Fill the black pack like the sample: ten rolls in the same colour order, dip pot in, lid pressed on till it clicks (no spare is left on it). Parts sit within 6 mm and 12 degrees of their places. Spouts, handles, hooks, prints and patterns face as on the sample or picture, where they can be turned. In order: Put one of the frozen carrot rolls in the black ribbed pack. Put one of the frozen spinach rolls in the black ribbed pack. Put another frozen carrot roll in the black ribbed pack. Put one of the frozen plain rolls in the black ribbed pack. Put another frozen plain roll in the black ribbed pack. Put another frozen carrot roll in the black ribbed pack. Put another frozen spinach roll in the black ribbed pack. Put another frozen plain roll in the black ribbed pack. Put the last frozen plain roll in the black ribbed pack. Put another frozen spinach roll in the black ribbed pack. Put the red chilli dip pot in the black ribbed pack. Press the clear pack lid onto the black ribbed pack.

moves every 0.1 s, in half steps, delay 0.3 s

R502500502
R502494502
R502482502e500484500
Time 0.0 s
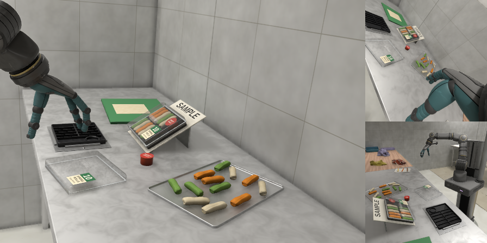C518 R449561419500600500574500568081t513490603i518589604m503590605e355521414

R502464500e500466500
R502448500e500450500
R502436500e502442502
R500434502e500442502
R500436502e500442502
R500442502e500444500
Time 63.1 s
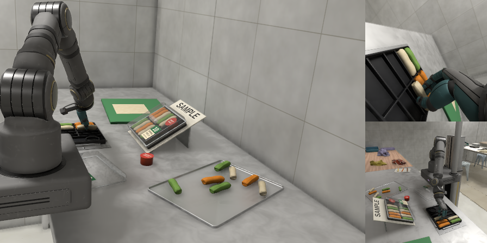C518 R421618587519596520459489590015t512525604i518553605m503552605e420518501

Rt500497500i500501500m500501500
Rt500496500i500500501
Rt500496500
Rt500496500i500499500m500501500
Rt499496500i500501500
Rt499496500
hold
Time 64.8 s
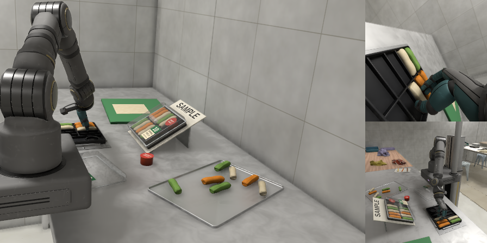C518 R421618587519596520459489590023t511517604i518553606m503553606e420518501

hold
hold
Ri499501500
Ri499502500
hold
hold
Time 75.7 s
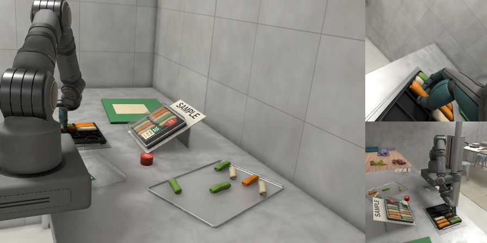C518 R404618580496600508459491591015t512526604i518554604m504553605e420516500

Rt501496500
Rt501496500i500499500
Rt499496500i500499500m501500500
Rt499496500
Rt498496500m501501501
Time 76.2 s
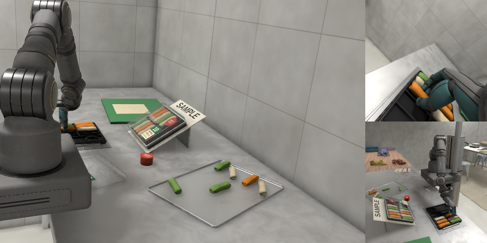C518 R404618580496600508459491591018t512523604i517553605m503553605e420516500

Rm500502501
Rt499498500m500503501
Rm499502501
Rm499502501
hold
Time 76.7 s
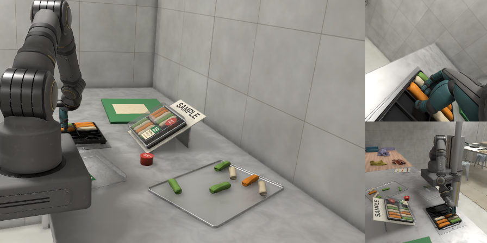C518 R404618580496600508459491591023t511517604i517552605m504552605e420516500

Rm500502500
hold
hold
Rm501501500
hold
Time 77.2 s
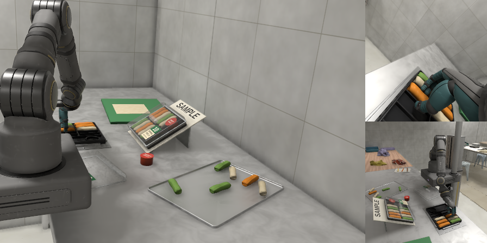C518 R404618580496600508459491591024t511516604i517552605m503553605e420516500

Rm500501501
Rm500500501
hold
Rm499501500
hold
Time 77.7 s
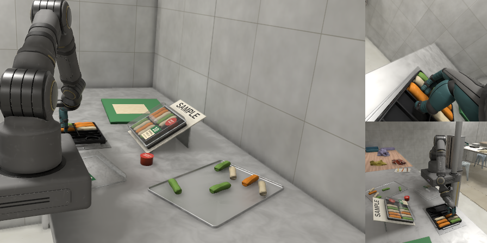C518 R404618580496600508459491591024t511516604i517552605m504553605e420516500

Rm499502500
hold
Rm500502501
hold
hold
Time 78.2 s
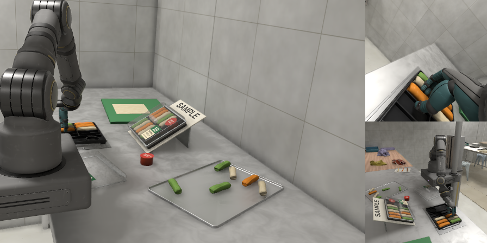C518 R404618580496600508459491591024t511516604i517552605m503553605e420516500

Rm501501501
hold
hold
Rm500501500
hold
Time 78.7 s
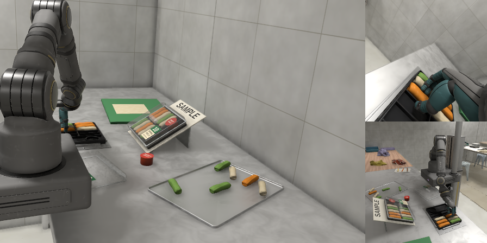C518 R404618580496600508459491591024t511516604i517552605m504553605e420516500

Rm499501500
hold
hold
hold
hold
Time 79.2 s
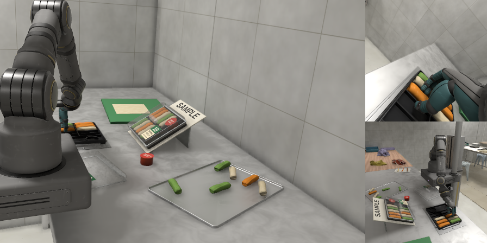C518 R404618580496600508459491591024t511516604i517552605m503553605e420516500

Rm501501500
hold
Rm501502500
Rm500502501
Rm499501501
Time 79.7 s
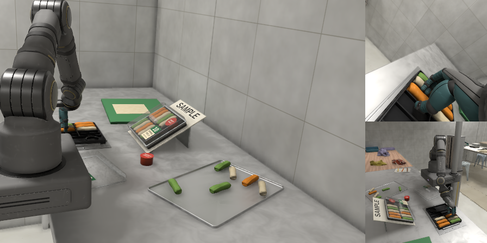C518 R404618580496600508459491591024t511516604i517552605m504553605e420516500

hold
R504484496
R510464492e500476482
R534448477500500498500
R565442455500498498500
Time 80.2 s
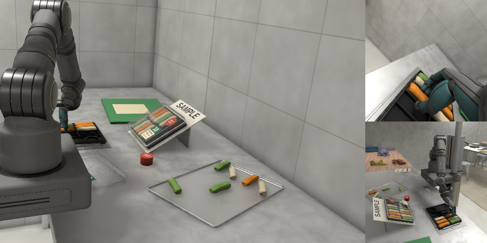C518 R404618580496600508459491591024t511516604i517552605m503553605e420516500

R595452436500496496500
R616464422502496496500m500499499
R624480417502494496500
R626488415502494494500
R626494415502494494500
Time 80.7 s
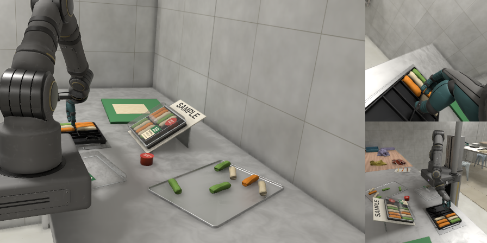C518 R414609573497600509458491590024t511516604i517552604m503554606e423508494

R626498413502492494500
R626500413502492494500
R626500413502492494500e536492481
R626498415502492492500
R624500415502492492500
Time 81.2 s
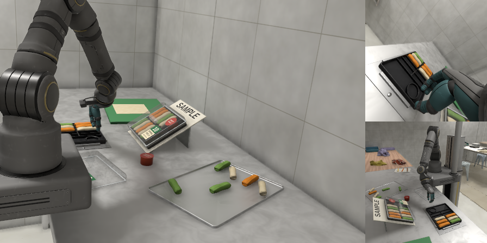C518 R439607557501599511453491588024t511516604i517552604m503553605e432501486

R626500415504492492500
R626500413504492494500
R626500413504492494500
R626500415504492492500
R626500415504492492500
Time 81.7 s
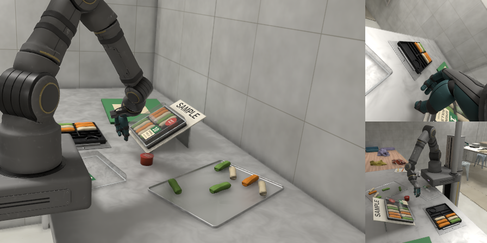C518 R465607540505599514448491585024t511516604i517552604m503553605e440501483

R626500415504492492500
R626500413504492494500
R626500415504492494500
R626500415504492494500
R624500415504494494500
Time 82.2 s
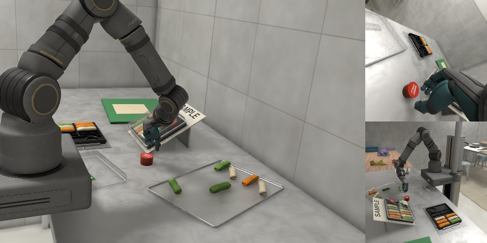C518 R490607524509598517443491582024t511516604i517552604m503553605e452504481

R624502413504494494500
R624506415504494494500
R624512417502494494500
R620522419502496494500
R599532430502496496500
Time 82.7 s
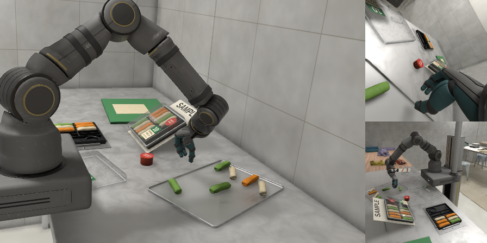C518 R515607507512597521438491578024t511516604i517552604m503553605e466513478

R575540448502498496500
R545534469
R522522484
hold
hold
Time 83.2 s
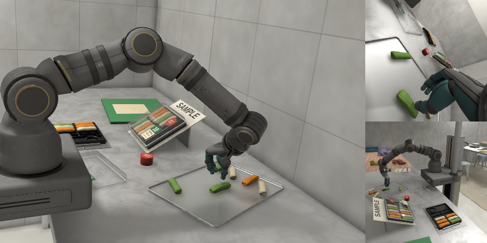C518 R536612493513596523436491576024t511516604i517552604m503553605e481528471

hold
R498504500t502502500i500508501m500507501
R498508500
R498518500
R498524500
R500526500500498500500
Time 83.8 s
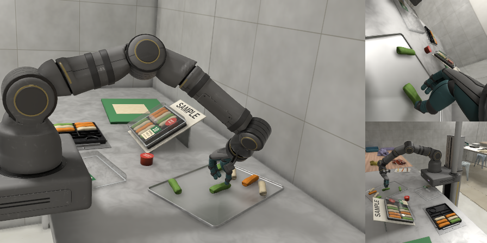C518 R538615492514596523436492576027t511517604i517556605m503556605e483532469

R500526500
R500518500
hold
hold
hold
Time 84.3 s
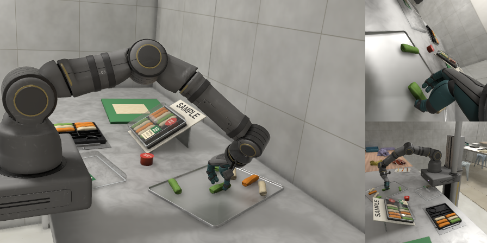C518 R538619492514596523435492576029t512518604i517560605m503560606e484535469

hold
Rt500506500i500494500m500494500
hold
Rt500506500i500494500m500494500
Rt500505500i500494500m500494500
Rt500499500i500499500m500494500
Rt500503499i500497499m500498499
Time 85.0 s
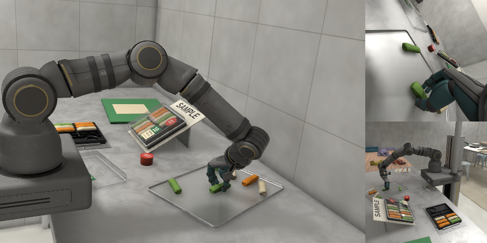C518 R537620492514596523435492576021t512522605i517556606m503556606e484535469

Rt501505498
Rt501507499i500496499m501499499
R500486500
R498464500
R488436510
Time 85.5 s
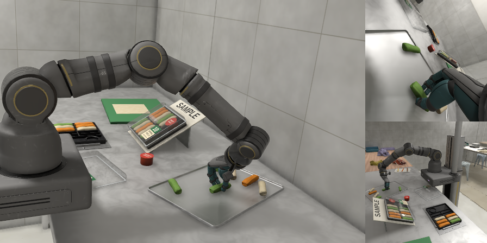C518 R537620492514596523435492576017t513523605i517553605m503552606e484535469

R467410525502502500500
R441404547502504500500
R417414566502506500500e421400540
R398438582500506502500
R388460590500506502500
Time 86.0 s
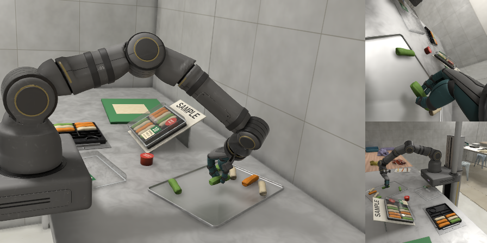C518 R535610495514596523435492576015t513524605i518552605m504552606e479525472

R382476594500508502500
R380488593500508502500
R380494595500508502500
R380498595500508502500
R380498595502508500500
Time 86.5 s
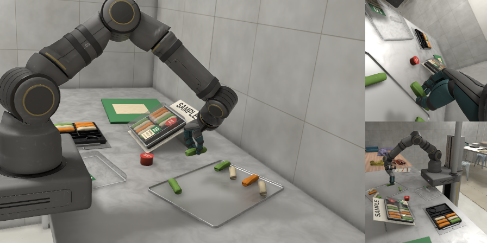C518 R517600509515596523439491579015t513525605i518552605m504552606e465511477

R380498595502510500500
R380498593502510500500
R382498594500510502500
R382500594500510502500
R382500596500510502500
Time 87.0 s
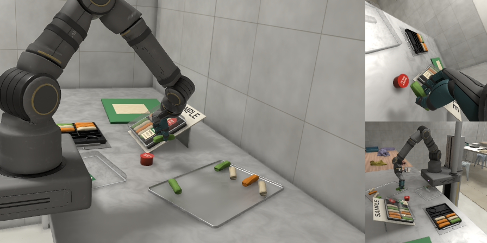C518 R492599528517596522444491582015t513525605i518552605m504552606e449501479

R380500595502510500500
R380498595502510500500
R380498593502508500500e454502521
R382498594502508500500e453508527
R382504594502508500500
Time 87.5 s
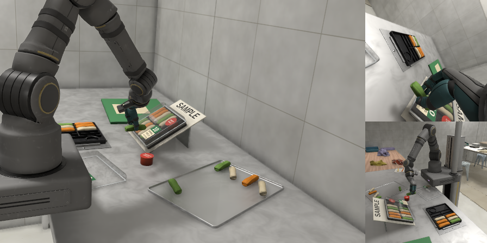C518 R468599547517596521450490586015t513525605i518552605m504552606e439498479

R380510593502508502500
R384522592502508502500
R388536590
R402556578500506500500
R425574560
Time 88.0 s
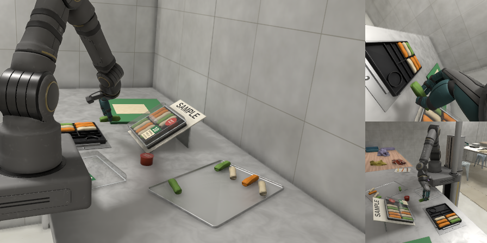C518 R442600568519596520456490589015t513525605i518552605m504552606e429501486

R453578537
R480570518e453556541
R494548506e465540527
R500526502502500500500e478524514
R502510500e492510506
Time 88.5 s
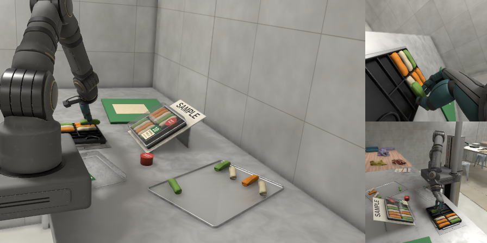C518 R425611581519596519459490591015t513525605i518552605m504552606e421511496

hold
hold
hold
hold
hold
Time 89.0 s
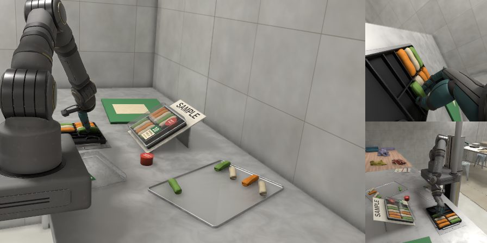C518 R424618582519596520459490591015t513525605i518552605m504552606e417516499

hold
hold
hold
hold
hold
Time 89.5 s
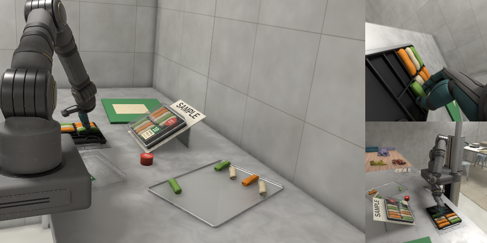C518 R424618582519596520459490591015t513525605i518552605m504552606e417516499

hold
hold
hold
hold
Rt500501500i500501500m500501500
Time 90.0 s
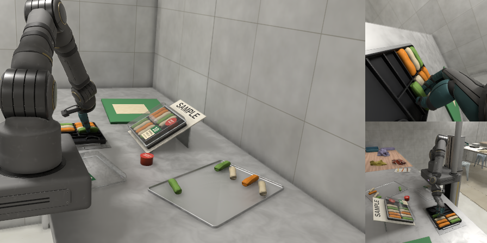C518 R424618582519596520459490591015t513525605i518552605m504552606e417516499

Rt499496500
Rt500496500m500501500
Rt500496500i500501500
Rt500496500
Rt499496500i500502500
hold
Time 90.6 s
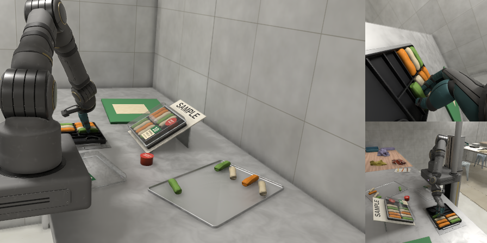C518 R424618582519596520459490591018t512522605i518552605m504553606e417516499

Rt499497500
Ri500501500
Ri500499500
hold
hold
hold
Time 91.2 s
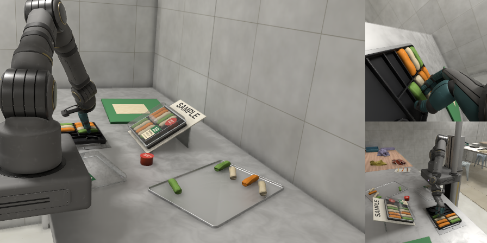C518 R424618582519596520459490591024t512516605i517553605m504553606e417516499

Ri500501501
hold
Ri500502501
hold
Ri500501500
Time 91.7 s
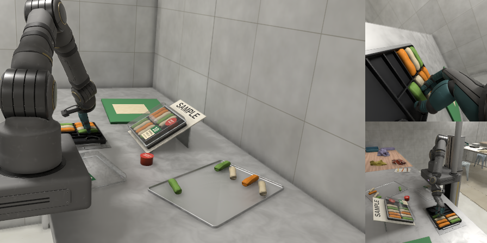C518 R424618582519596520459490591024t511516605i517552605m504553606e417516499

Ri500501500
hold
hold
hold
hold
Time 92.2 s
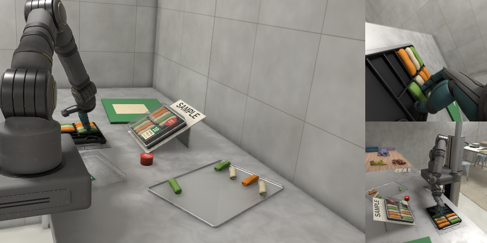C518 R424618582519596520459490591024t511516605i517552605m504553606e417516499

hold
hold
hold
Ri501501500
hold
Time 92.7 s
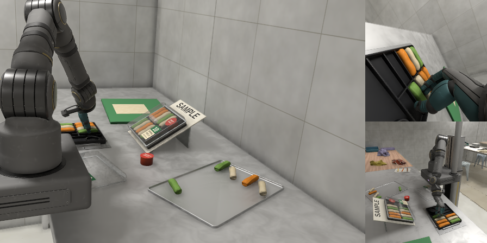C518 R424618582519596520459490591024t511516605i517552605m504553606e417516499

hold
Ri500501500
hold
hold
Ri499502500
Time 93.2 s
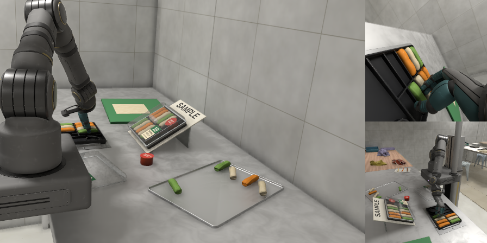C518 R424618582519596520459490591025t511516605i518553605m504553606e417516499

hold
hold
Ri500499500
hold
hold
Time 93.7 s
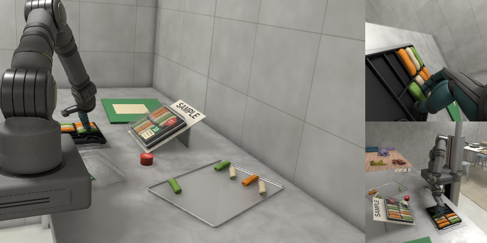C518 R424618582519596520459490591025t511516605i517553605m504553606e417516499

hold
R504476498
R508450496500502500500
R520414490500510502500i500501501
R536394481500522502500
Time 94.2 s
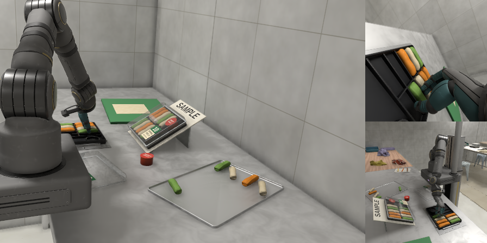C518 R424617582519596520459490590024t511516605i517552605m504553606e417515499

R563390467498532504500i500501500
R587402456498538504500
R609426446498544506500m500501500
R621448441498548506500t500501500
R623470439498550506500
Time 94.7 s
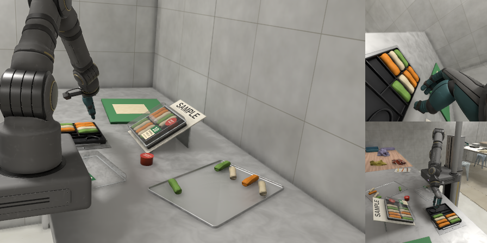C518 R432599578520597516473489596025t511516605i517553605m504553606e425503488

R621482439498552506500
R617492440498550506500
R613494442500552506500
R611498444500552506500
R609498446502552506500
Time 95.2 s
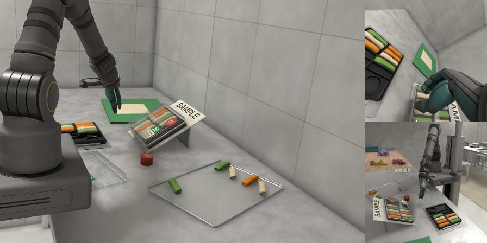C518 R454592567521597509503490599025t512516605i517553605m504554606e429497480

R607498448502552506500
R605498448502550506500
R603498448502550506500
R603498448502550506500
R605498448502552506500
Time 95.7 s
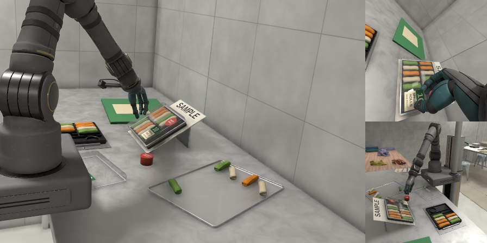C518 R476592556518598503538491592025t512516605i517553605m504554606e429496479

R603500448502552506500
R603498448504552504500
R605500448504552504500
R607498446504550504500
R607498446504550504500e542516511
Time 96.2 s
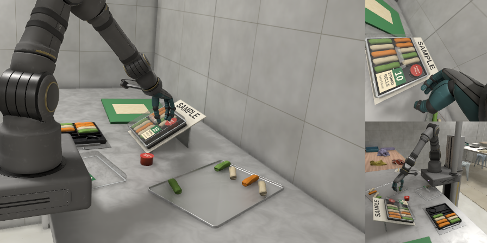C518 R496592546513599498568492573025t512516605i517553605m504554606e433497480

R609500444506550504500e546520511
R611502442506552502500e550524513
R617508440506552502500e554532515
R621514437506552502500
R623530437506550502500
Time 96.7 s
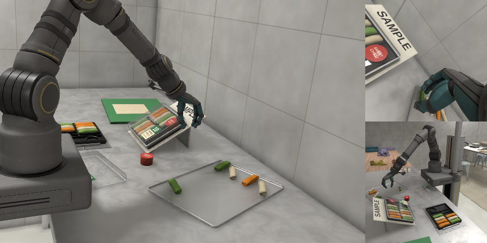C518 R517592536509600497589493545025t512516605i517553605m504554606e440501483

R621548437506548500500
R607574444506544500500
R587594454506540500500
R557596469504532500500
R532586483502522498500
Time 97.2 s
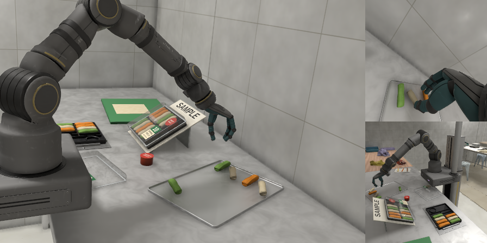C518 R541597524507600498599493511025t512516605i517553605m504554606e453509486

R514556492502512498500
hold
hold
hold
hold
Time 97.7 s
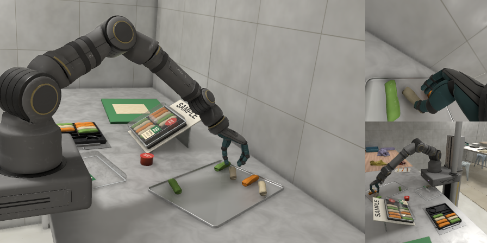C518 R551614520507600499599493492025t512517605i517553605m504554606e462524493

hold
R500504498t501503499i500505500m500505499
R500510498500502500500t501502499i500507500m500506499
R500518498t501501500
R500524498
R500526498
R500526498500502500500
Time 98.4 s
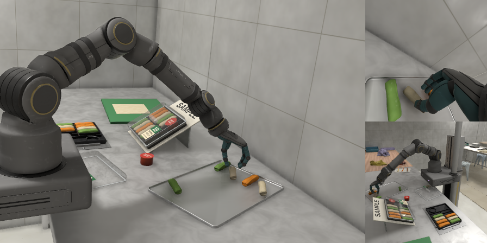C518 R551615519507600500599493492026t512519604i517557605m504557605e462526493

R500518498
hold
hold
hold
hold
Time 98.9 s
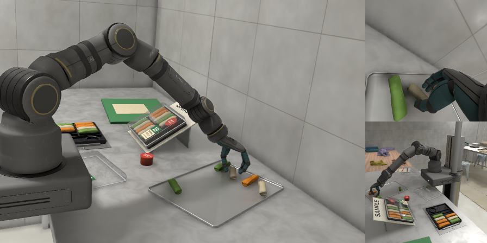C518 R551619519507600499599493490029t513518605i517560605m504560605e462529495

Rt500507500i500495500m500496500
hold
Rt500506500i500495500m500496500
Rt500505500i500495500m500496500
Rt500501500i500495500m500496500
Rt500502499i500499500m499500500
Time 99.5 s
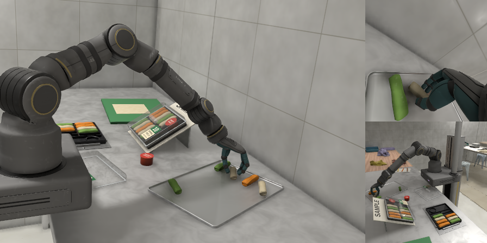C518 R551620519507600499599493490020t513524605i517556605m504556605e462530495

Rt500506498i500498499
Rm500501500
R500486500i500497499m500498500
R498464500
R484436504500494500500i500496499m500497499
